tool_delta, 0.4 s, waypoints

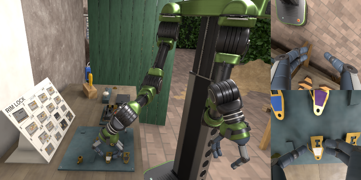R -93 608 669, -3 100 0, 100 3 3, 42, tips 0 -30 129, 12 29 130, -12 29 131. L 339 434 491, 0 100 0, 53 0 -85, 43, tips 0 31 145, 12 -29 146, -12 -30 146. Base. Camera 616, 2 37 93, 100 -6 0

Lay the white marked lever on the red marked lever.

R499500501501499501494t500505500i500495500m500495500 L500500500500501499499t500500500i500500500m500501500 B500500500
